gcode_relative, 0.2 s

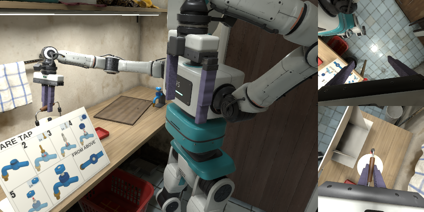R 634 -354 242, 17 20 -97, 76 -65 0, 17. L 312 311 497, 0 0 -100, 0 100 0, 128. Base. Camera 584 714 707, -41 -81 -41, -90 43 5

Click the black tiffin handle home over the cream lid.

T1 G91 G1 X0.0 Y-0.3 Z-4.0 A0.0 B0.0 C0.0 S0.3
